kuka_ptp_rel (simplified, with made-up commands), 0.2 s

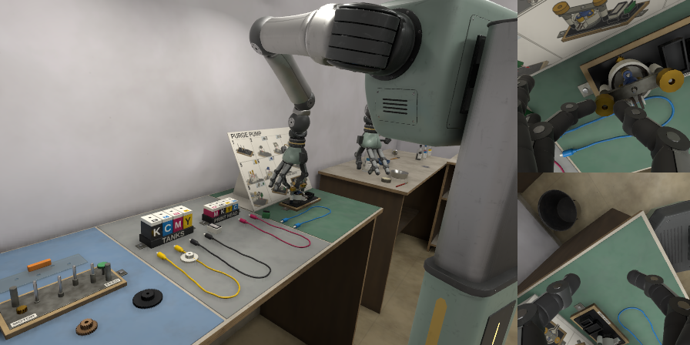R joints 106 56 -125 114 -66 -1 -24, 462 -314 147, 1 0 -100, -98 18 -1, 50, tips 0 -35 145, 23 103 129, 0 33 147, -23 101 131. L joints 100 2 -129 88 -51 10 -102, 517 6 90, 1 -1 -100, -15 -99 1, 17, tips 0 19 145, 23 -78 145, 0 -16 145, -23 -78 145. Torso joints 834. Base. Camera -362 702 427, 82 -51 -26, -51 -86 7

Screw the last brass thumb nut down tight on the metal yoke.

R: PTP_REL {A1 0.02, A2 -0.10, A3 0.03, A4 -0.14, A5 -0.04, A6 0.13, A7 -0.02}
R: GRIP(50.1)
L: PTP_REL {A1 -0.11, A2 -0.13, A3 0.10, A4 -0.39, A5 -0.32, A6 0.28, A7 -16.56}
L: GRIP(2.3)
L: SET_thumb({thumb_x 0.0, thumb_y 1.8, thumb_z 0.4})
L: SET_index({index_x 0.0, index_y -5.2, index_z -2.9})
L: SET_middle({middle_x 0.0, middle_y -2.5, middle_z 1.0})
L: SET_ring({ring_x 0.0, ring_y -5.9, ring_z -2.6})
